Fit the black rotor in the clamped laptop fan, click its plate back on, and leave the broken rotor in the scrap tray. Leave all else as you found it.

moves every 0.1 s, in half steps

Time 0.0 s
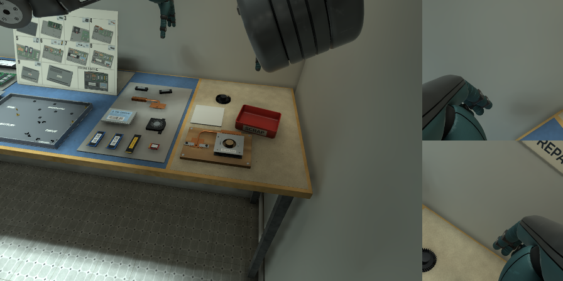C544 R538579425500600501515499599096t515488623i521606624m504606625r487607622e520517313 L464575465500600500485500401096t515512623i521394624m504394625r487393622e374545416

hold
B500500498
B500501493
B500503485
B500505477
B500507470
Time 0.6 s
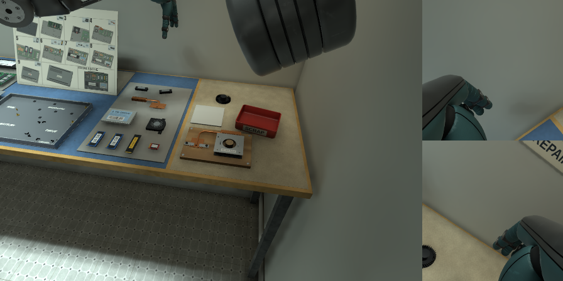C544 R539579421500600501518499598096t515488623i521606624m504606625r487607622e517516310 L466575464500600500481500402096t515512623i521394624m504394625r487393622e374545418

B500508463
B499509456
B499511449
B499513443
B498514438
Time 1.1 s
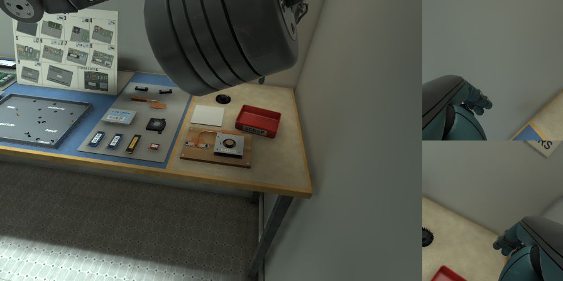C544 R540579404500600501534499594096t515488623i521606624m504606625r487607622e500516298 L476575459500600500465500406096t515512623i521394624m504394625r487393622e377545429

B496515433
B496516428
B495517424
B493517420
B492517417
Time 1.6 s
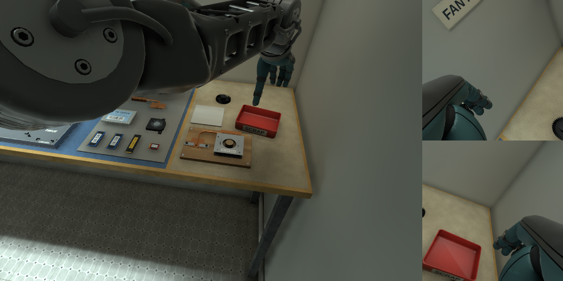C544 R535579375500600501558499582096t515488623i521606624m504606625r487607622e469516283 L488575445499600500442500418096t515512623i521394624m504394625r487393622e385545441

B492518415
B490517413
B488516412
B488516412
B488515413
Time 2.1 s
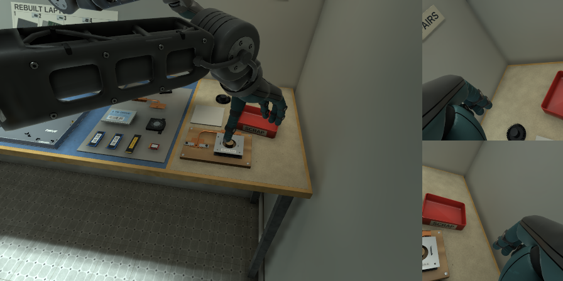C544 R520579341500600501580499560096t515488623i521606624m504606625r487607622e428516274 L496575421499600500420499441096t515512623i521394624m504394625r487393622e397545451

B487513414
B486511416
B487510418
B487509421
B488507425
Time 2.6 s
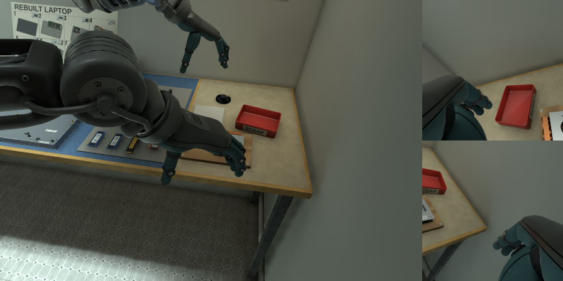C544 R495579312501600501594499533096t515488623i521606624m504606625r487607622e388516275 L496575396499600500406500467096t515512623i521394624m504394625r487393622e411545452

B488506429
B490505434
B491504439
B492503445
B492502452
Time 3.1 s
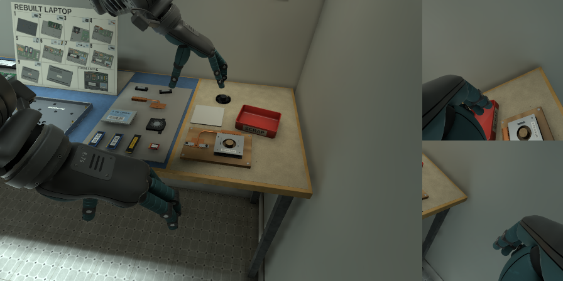C544 R471579292501600500599499510096t515488623i521606624m504606625r487607622e358516282 L492575374500600500400500490096t515512623i521394624m504394625r487393622e422545449

B494501458
B495501465
B496501472
B497501480
B498500487
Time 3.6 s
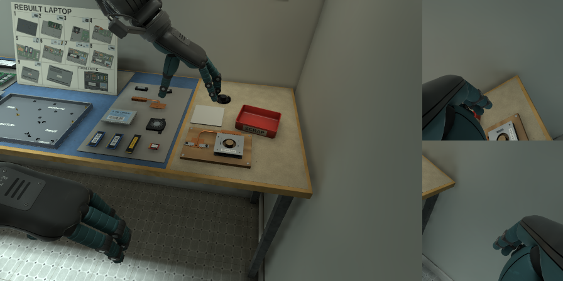C544 R458579284501600500600499498096t515488623i521606624m504606625r487607622e344516287 L488575363500600500400500502096t515512623i521394624m504394625r487393622e428545446

hold
hold
hold
hold
hold
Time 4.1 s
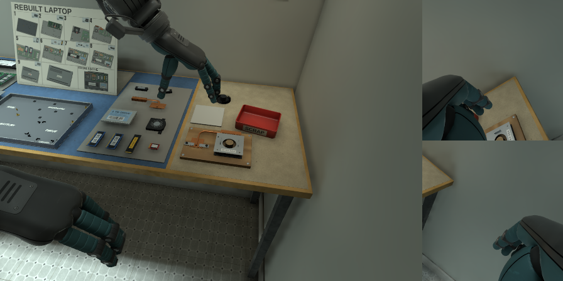C544 R457579284501600500600499497096t515488623i521606624m504606625r487607622e343517288 L488575362500600500400500503096t515512623i521394624m504394625r487393622e428545445

hold
E501500
E513500
E535499
E565498
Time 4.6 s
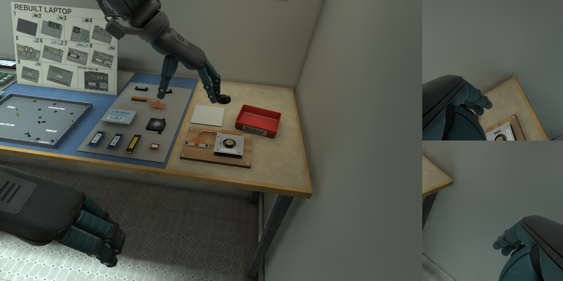C544 R457579284501600500600499497096t515488623i521606624m504606625r487607622e343517288 L488575362500600500400500503096t515512623i521394624m504394625r487393622e428545445

E596497
E624496
E646496
E661495
E669495
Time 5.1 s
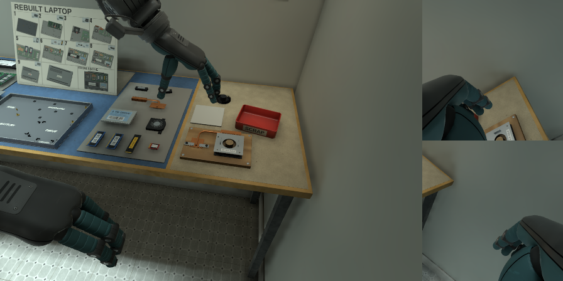C544 R457579284501600500600499497096t515488623i521606624m504606625r487607622e343517288 L488575362500600500400500503096t515512623i521394624m504394625r487393622e428545445

E670495
E662496
E647496
E625496
E597497
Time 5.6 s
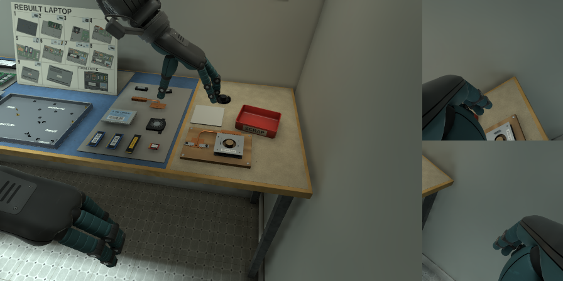C544 R457579284501600500600499497096t515488623i521606624m504606625r487607622e343517288 L488575362500600500400500503096t515512623i521394624m504394625r487393622e428545445

E565498
hold
hold
hold
hold
hold
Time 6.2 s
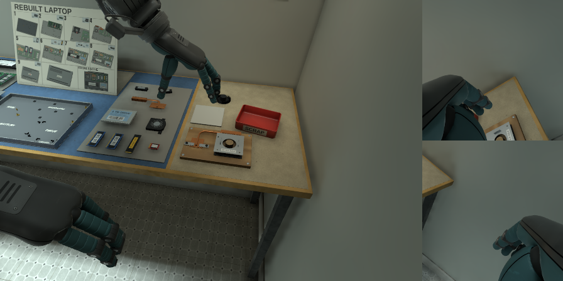C544 R457579284501600500600499497096t515488623i521606624m504606625r487607622e343517288 L488575362500600500400500503096t515512623i521394624m504394625r487393622e428545445

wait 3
Ri501500500r500492501
Ri502500500m501500500r500462496
Rm502500500r502437471
Ri502500500m502500500r502445450
Rr503471453
